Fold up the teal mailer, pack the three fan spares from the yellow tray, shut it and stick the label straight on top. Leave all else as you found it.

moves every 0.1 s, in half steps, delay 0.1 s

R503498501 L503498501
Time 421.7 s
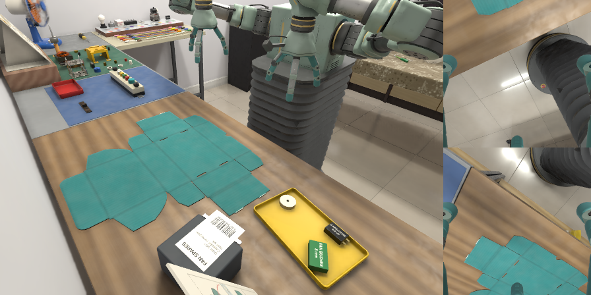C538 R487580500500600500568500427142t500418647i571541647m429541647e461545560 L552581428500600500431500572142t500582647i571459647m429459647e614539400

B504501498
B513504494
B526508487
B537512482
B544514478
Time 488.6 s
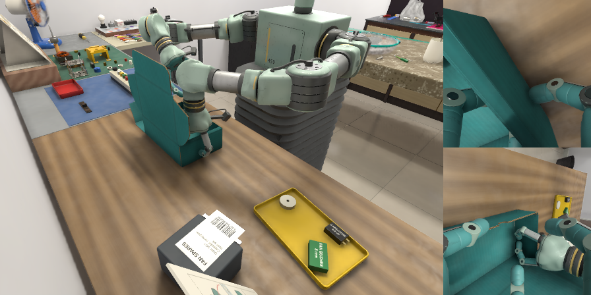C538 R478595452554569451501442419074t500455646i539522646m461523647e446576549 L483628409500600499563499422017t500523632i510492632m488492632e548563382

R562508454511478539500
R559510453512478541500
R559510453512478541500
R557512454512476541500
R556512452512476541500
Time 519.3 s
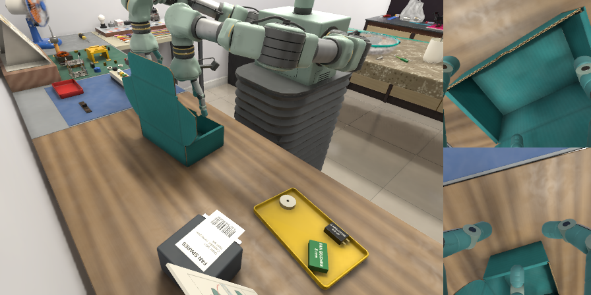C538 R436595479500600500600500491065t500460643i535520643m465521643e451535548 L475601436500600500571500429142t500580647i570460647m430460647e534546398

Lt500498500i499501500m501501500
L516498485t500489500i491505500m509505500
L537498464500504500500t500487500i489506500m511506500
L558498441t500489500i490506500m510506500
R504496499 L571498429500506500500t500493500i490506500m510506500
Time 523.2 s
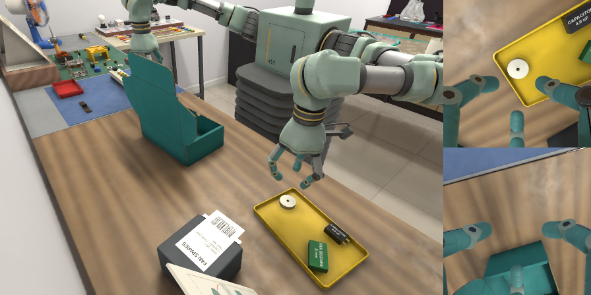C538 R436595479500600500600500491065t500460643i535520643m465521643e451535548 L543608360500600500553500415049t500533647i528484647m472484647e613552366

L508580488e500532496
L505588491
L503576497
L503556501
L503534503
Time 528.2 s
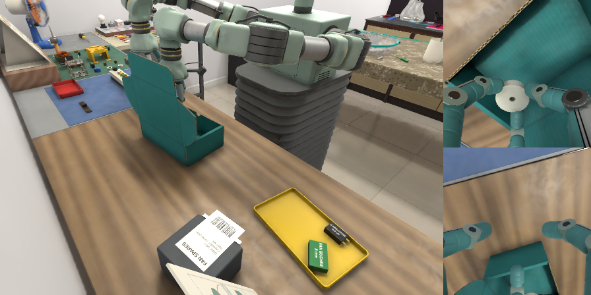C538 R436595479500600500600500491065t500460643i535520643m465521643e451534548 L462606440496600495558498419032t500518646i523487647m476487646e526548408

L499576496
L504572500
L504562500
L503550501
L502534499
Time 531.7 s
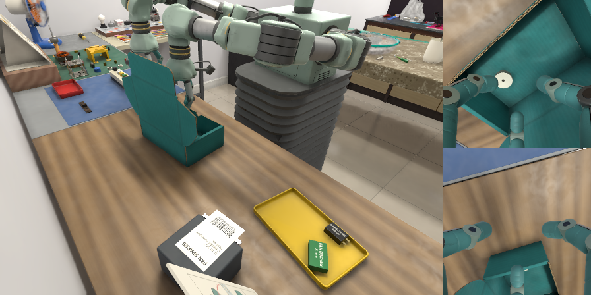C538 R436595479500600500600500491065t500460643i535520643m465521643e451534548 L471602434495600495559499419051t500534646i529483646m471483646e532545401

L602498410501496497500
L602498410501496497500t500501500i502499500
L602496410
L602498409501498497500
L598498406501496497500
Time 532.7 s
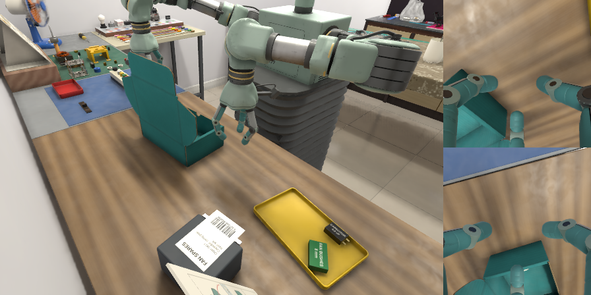C538 R436595479500600500600500491065t500460643i535520643m465521643e451534548 L513603392497600497562499422051t500534646i529483646m471483647e578546370

L574504387502496499500
L571504386
L566506384499496498500
L564506383499496498500
L561506382
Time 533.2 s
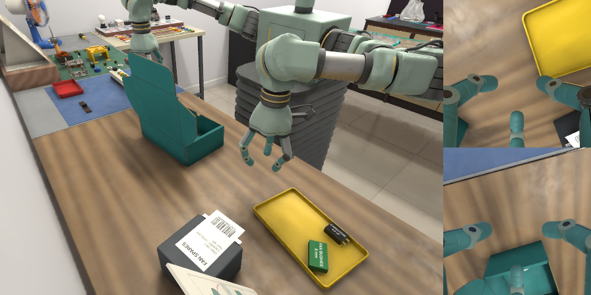C538 R436595479500600500600500491065t500460643i535520643m465521643e451534548 L528604367498600498564500423051t500534646i529483646m471483647e599549366

L563504381501496497500
L564506383
L564506383
L562506383499498498500
L559504387499496498500
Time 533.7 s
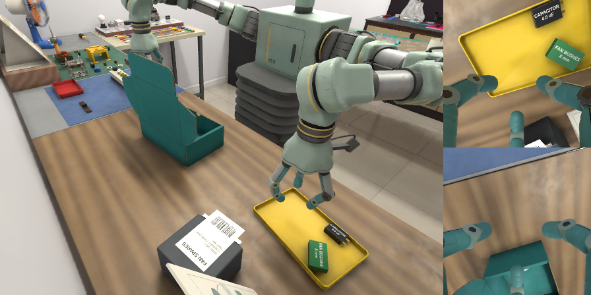C538 R436595479500600500600500491065t500460643i535520643m465521643e451534548 L541606341499600500566500425051t500534646i529483646m471483647e608550366

L550502403
L540502426499496498500
L524500458
L511498483
hold
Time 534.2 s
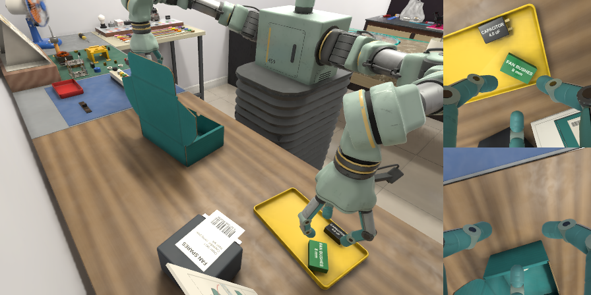C538 R436595479500600500600500491065t500460643i535520643m465521643e451534548 L550607323500600500568500426051t500534646i529483646m471483647e607551366

hold
hold
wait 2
L498496505
hold
hold
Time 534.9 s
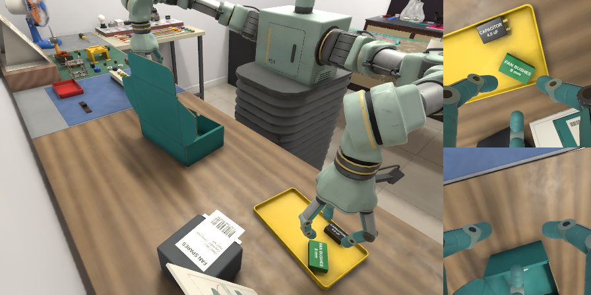C538 R436595479500600500600500491065t500460643i535520643m465521643e451534548 L550607323500600500568500426051t500534646i529483646m471483647e607551366

hold
hold
L508526514t500504500i503498500m496498499
L513554523
L514584525501498502500m497498500
L508588516
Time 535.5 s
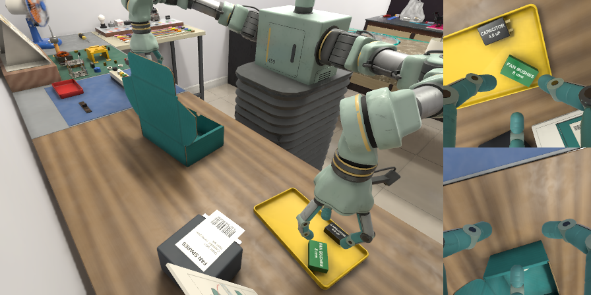C538 R436595479500600500600500491065t500460643i535520643m465521643e451534548 L551611325501600500568499426057t500537646i531482646m469482646e609553365

L504576509
L502554506500498500500
L501534504
L501520504t500496500i497502500m504502500
L501508502i496502500m504503500
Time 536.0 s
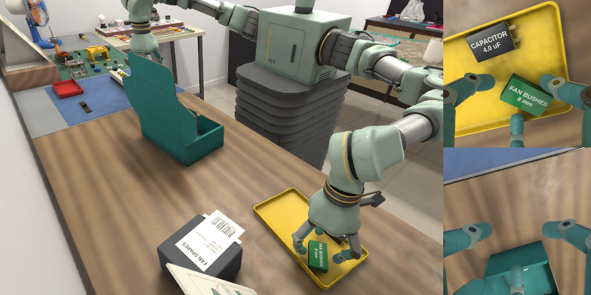C538 R436595479500600500600500491065t500460643i535520643m465521643e451534548 L552627327500600500569500427059t500538646i532481646m467481647e611561365

L501502502t500496500i496502500m504503500
L500498500t500496500i496502500m504503500
L498496501t500496500i496502500m505502500
L497496499t500496500i496502500m505502500
Lt500496500i496502500m505503500
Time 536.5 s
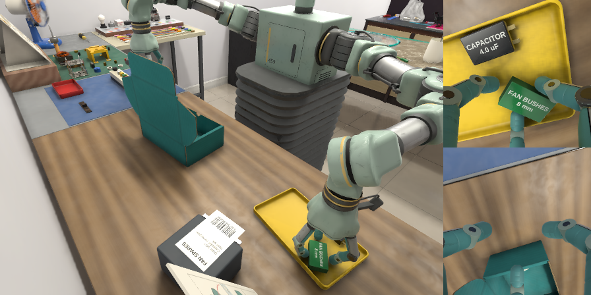C538 R436595479500600500600500491065t500460643i535520643m465521643e451534548 L552628326500600500569500427046t500531646i527484646m473485647e611561365

Lt500496500i496503500m504503500
L500496500t500501500i496503500m500501500
Li496503500
L498496501i496502500
L498490501i496502500
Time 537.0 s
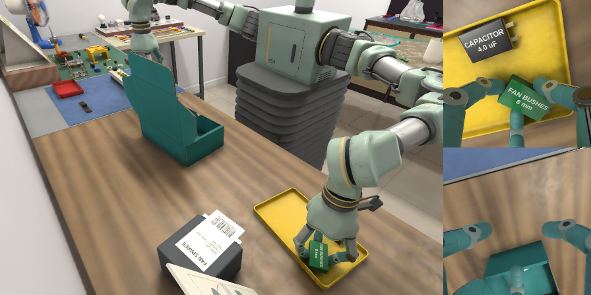C538 R436595479500600500600500491065t500460643i535520643m465521643e451534548 L551628326500600500569500427039t500530647i521488647m476486647e610561365

L501478502t500496499i497502498m505503498
L502458506t500493498i493504496m510505496
L504440509
L504420511e500456504
L505410513i494503498e500456504
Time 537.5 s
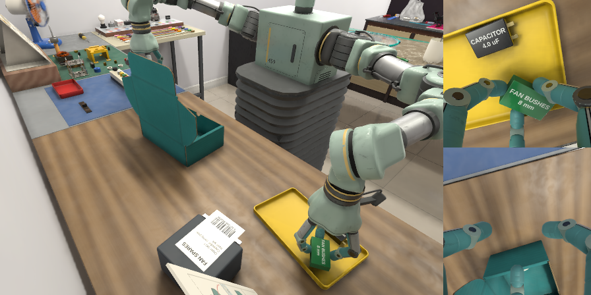C538 R436595479500600500600500491065t500460643i535520643m465521643e451534548 L551623326500600500569500427035t500529646i519489646m477487646e611559365

L504430511t500493498i493504497m509506497e497466503
Lt500492498i492504497
L501490504t500491497i491505496m510507496
hold
hold
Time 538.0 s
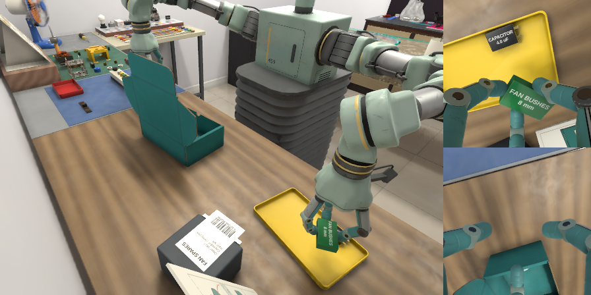C538 R436595479500600500600500491065t500460643i535520643m465521643e451534548 L552611327500600500569500427035t500529646i519489646m477487646e612553366

L488492524500510500500
L474488549498520501500
L456484580498528501500
L446484598498528501500
L442482609498528501500
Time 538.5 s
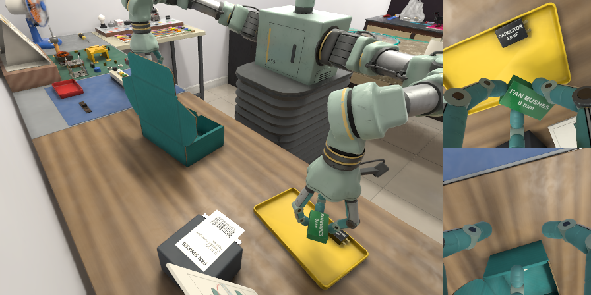C538 R436595479500600500600500491065t500460643i535520643m465521643e451534548 L548610334500600499562500421035t500529646i519489645m477487646e612552366

L439482612498528501500
L439482612498528501500
L439482612498528501500
L441482611498528501500
L440482609498528501500e435482504
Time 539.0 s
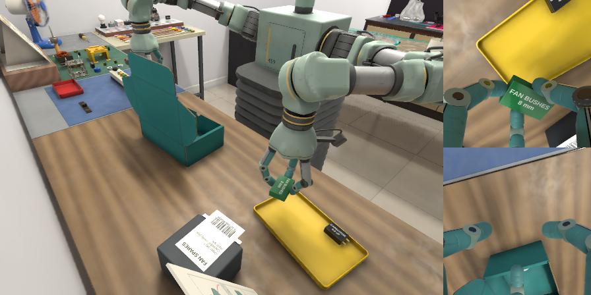C538 R436595479500600500600500491065t500460643i535520643m465521643e451534548 L535607357499600498544498410035t500529646i519489645m477487646e606550366

L440482609498528501500e429480506
L438482610499528503500e426478509
L437482608501528502500e417482513
L435484607500530500500
L431486604498530501500
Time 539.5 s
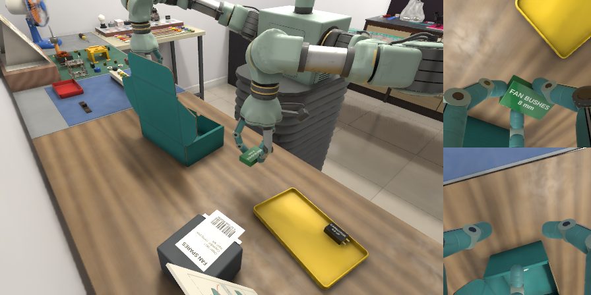C538 R436595479500600500600500491065t500460643i535520643m465521643e451535548 L521604381498600496524497403035t500529646i519489645m477487646e592546367

L425488600498528501500
L419492596499528503500i492504497
L415494591498528501500
L412496588498528501500
L411496586498528501500
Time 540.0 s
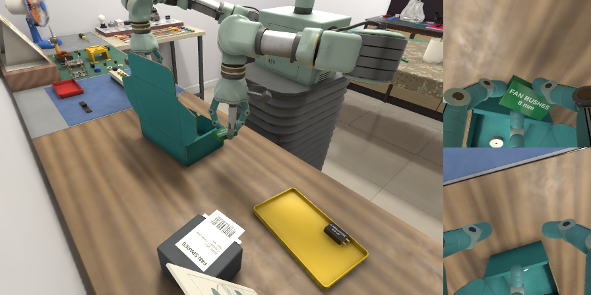C538 R436595479500600500600500491065t500460643i535520643m465521643e451535548 L505602402497600495502496400035t500529646i519489646m477487646e570543374

L409498585499528503500
L411502580499528503500
L424522553499522503500
L442546523499516503500
L468568500
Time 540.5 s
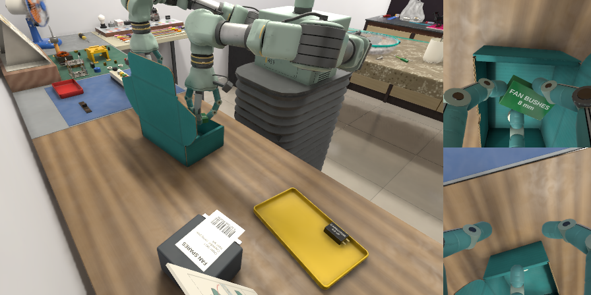C538 R436595479500600500600500491065t500460643i535520643m465521643e451535548 L485603420496600495482494402035t500529646i519489646m477487646e548542386

L487576494501504502500
L501576497
L504574500
L504562500
L502550499
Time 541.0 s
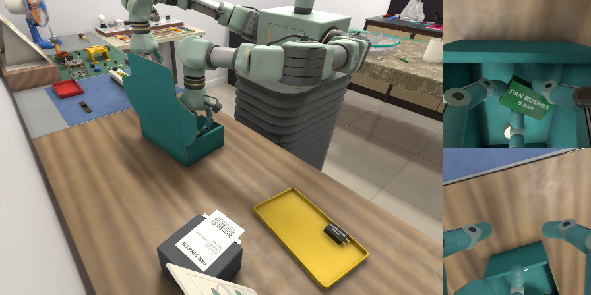C538 R436595479500600500600500491065t500460643i535520643m465521643e451535548 L481619420495600495478494403035t500529646i519489646m477487646e544553387

L502534499
L503522501
L503512501
L504506500
hold
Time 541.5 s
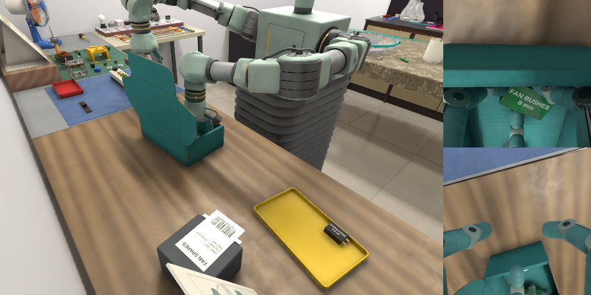C538 R436595479500600500600500491065t500460643i535520643m465521643e451535548 L480627420495600495478494403035t500529646i519489646m477487646e543558387

hold
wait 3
L504496499
L506496498
hold
hold
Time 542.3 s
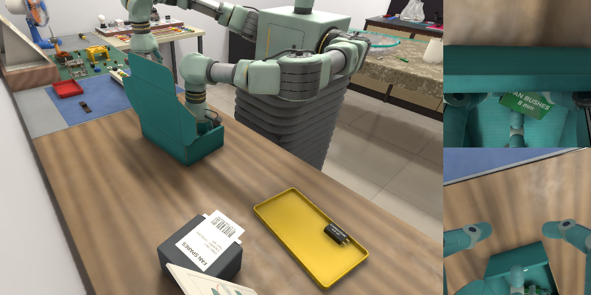C538 R436595479500600500600500491065t500460643i535520643m465521643e451535548 L481628420495600495478494403035t500529646i519489646m477487646e543559386

hold
Lt500494498i494503498m508506497
L502496499t500498499i498501499m503502499
L502494499t500501500i501500500m499500500
L502490499t500502500i502499500m498499500
L503484501t500503500i503498500m497498500
L503476501t500504500i504498500m497498500
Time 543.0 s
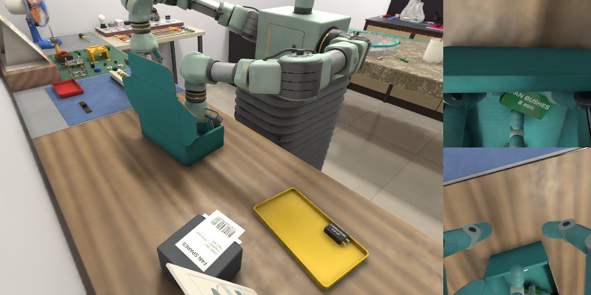C538 R436595479500600500600500491065t500460643i535520643m465521643e451535548 L481627419495600495478494403039t500531646i520488646m475486647e544558386

L504458500t500508500i511493500m492496500
L504438499t500505501i511494501m493496500
L502412499t500503500
L506398500
L522400502
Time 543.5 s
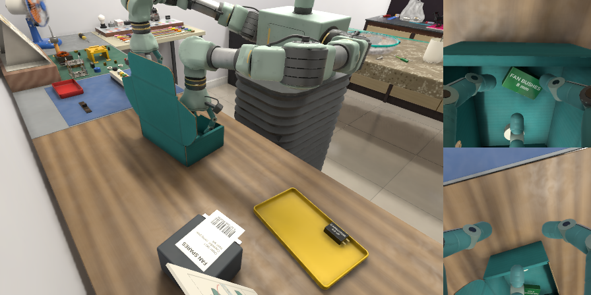C538 R436595479500600500600500491065t500460643i535520643m465521643e451535548 L481616419495600495478494403059t500538647i532482647m467481647e544552386

L545416500t500496500i496502500m504503500
L570448475499504498500m505503500
L584474446501506497500t500495500i496502500m505503500
L595492420501508497500t500498500i497502499m503502499
L600498409503508497500t500495499i492504498m507504498
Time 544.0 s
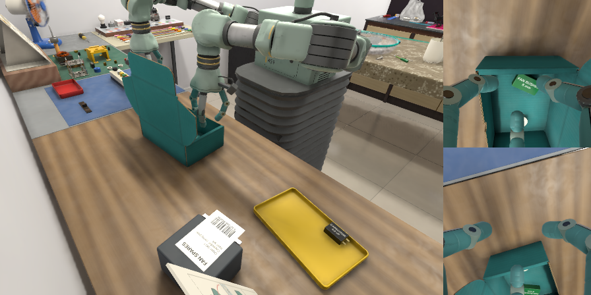C538 R436595479500600500600500491065t500460643i535520643m465521643e451535548 L492602414495600495476494403049t500533646i528484647m472484647e554542382

L604498408501508497500t500499500i498501500m502501500
L603498406501508497500i501499501m499499501
L601500407501508497500m497498501
L598502404501508497500i502499500
L595504403501508497500
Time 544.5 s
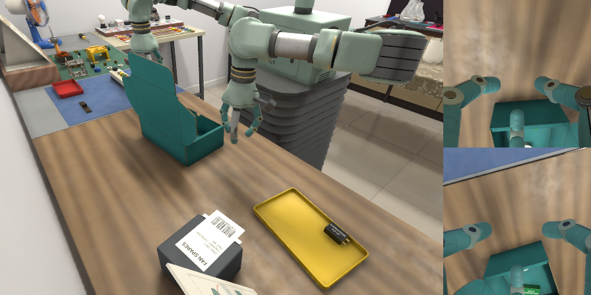C538 R436595479500600500600500491065t500460643i535520643m465521643e451535548 L514602394496600497470496405046t500532646i526484647m473484647e579542370

L594506401501508497500
L594506401501508497500
L594506401501508497500
L592506400501508497500
L592508400499508498500
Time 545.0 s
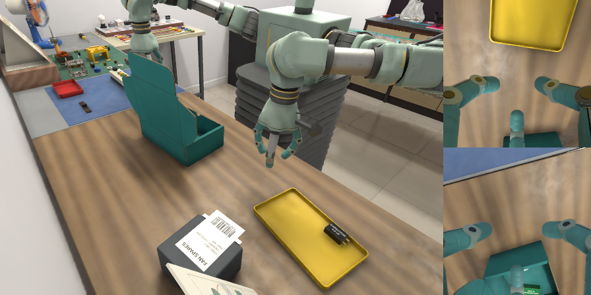C538 R436595479500600500600500491065t500460643i535520643m465521643e451535548 L534604372498600499464498407047t500532646i527484646m473484647e604546367

L592508400499508498500
L592508400499510498500
L592506400501510497500e559512509
L589506405501508497500e549510509
L576504419501508497500e535506508
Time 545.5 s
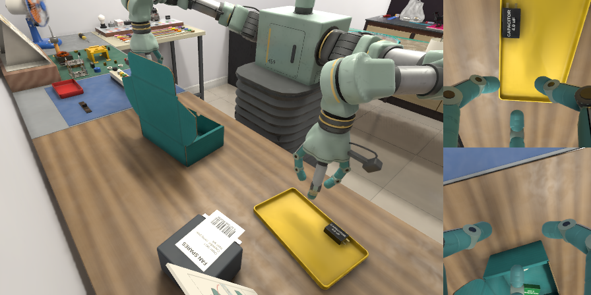C538 R436595479500600500600500491065t500460643i535520643m465521643e451535548 L554606349499600500458499409047t500532646i527484646m473484647e622550368

L560504438499508498500e519506503
L535500463e507502502
hold
hold
hold
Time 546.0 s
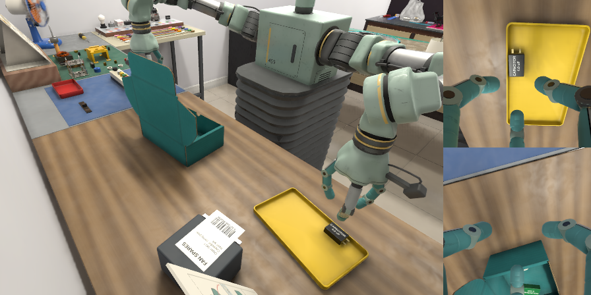C538 R436595479500600500600500491065t500460643i535520643m465521643e451535548 L564607338499600500454500411047t500532646i527484646m473484647e628551369

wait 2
L500496504
L498496505
hold
L498496505
hold
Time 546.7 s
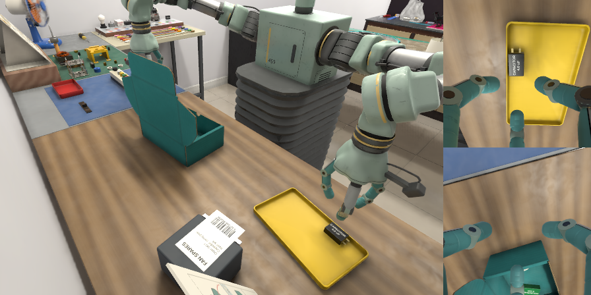C538 R436595479500600500600500491065t500460643i535520643m465521643e451535548 L563607339500600500455500411047t500532646i527484646m473484647e628551369

hold
hold
L500524504
L498552505
L498578505
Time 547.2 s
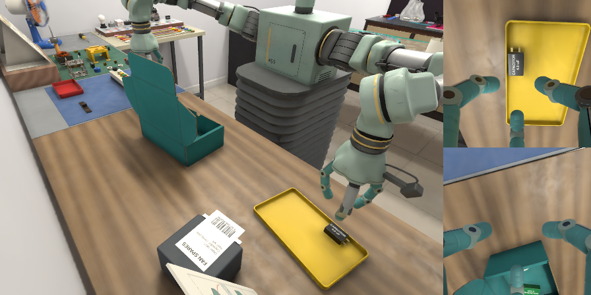C538 R436595479500600500600500491065t500460643i535520643m465521643e451535548 L563609339500600500454500411047t500532646i527484646m473484647e627551369

L497582503
L499566503
L501546502
L501524502
L499512503
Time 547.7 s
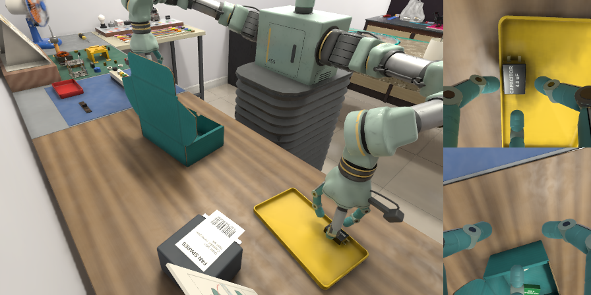C538 R436595479500600500600500491065t500460643i535520643m465521643e451535548 L563624339500600500455500411047t500532646i527484646m473484647e627557368

L496504501
L496500500
L493498498
L490496495
L487496494
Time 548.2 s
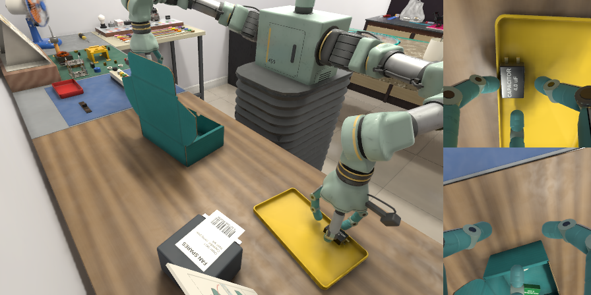C538 R436595479500600500600500491065t500460643i535520643m465521643e451535548 L562626339500600500455500411047t500532646i527484646m473484647e626558368

L484496491
L484498491
L486500492
L492502497
hold
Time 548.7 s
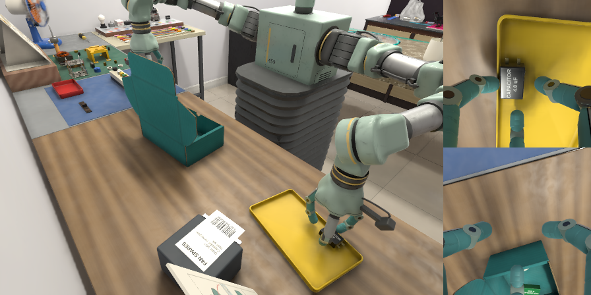C538 R436595479500600500600500491065t500460643i535520643m465521643e451535548 L558626336500600500455500411047t500532646i528484646m473484647e622557367

hold
hold
L501490502
L501482502t500505500i504498500m496498500
L501474502t500508500i508496500m493496500
L501472502500498500500i507496500
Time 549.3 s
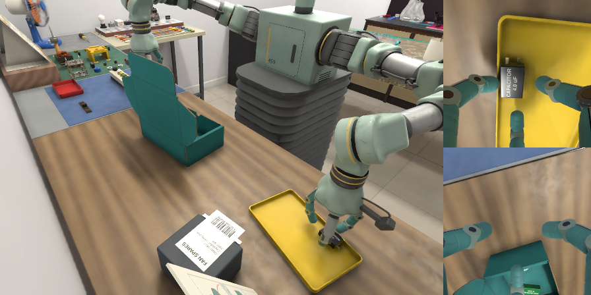C538 R436595479500600500600500491065t500460643i535520643m465521643e451535548 L558625336500600500454500411052t500535646i529483646m471483647e622557367

L501478502500486500500i504498500
L501488502500470500500
L500494500498460501500
L499498498497456499500
L499496498497454499500
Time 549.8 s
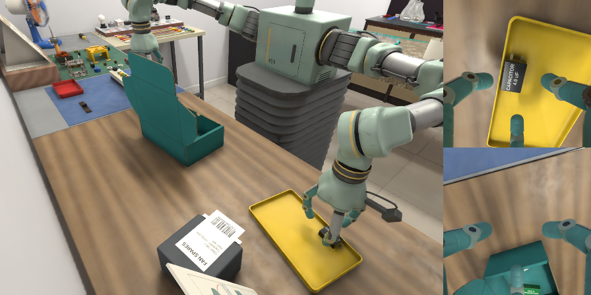C538 R436595479500600500600500491065t500460643i535520643m465521643e451535548 L558622336500600499470499405063t500540646i535480646m466480647e622556367

L499496498498454501500e489494498
L499496498498454501500
L501496497498456501500
L499496498498456501500
L500496496498454501500
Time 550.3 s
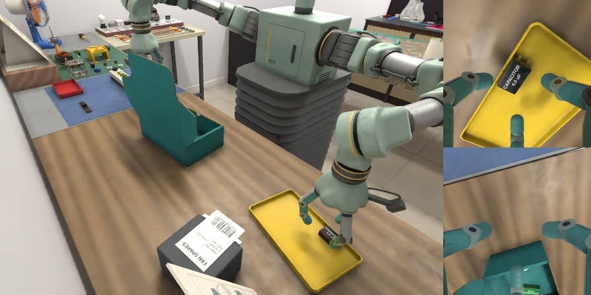C538 R436595479500600500600500491065t500460643i535520643m465521643e451535548 L558622335500600498504498400063t500540646i535480646m466480647e621556367

L499496496498454501500
L499496498498454501500
L499496498498456501500
L499496498498456501500
L501496497498456501500
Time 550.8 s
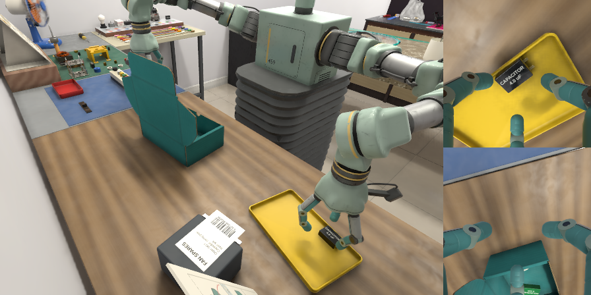C538 R436595479500600500600500491065t500460643i535520643m465521643e451535548 L557622334500600497538497407063t500540646i535480646m466480647e621556367

L499496498497454499500
L499496498497454499500
L499496498498454501500
L499496498498456501500
L501498497498456501500
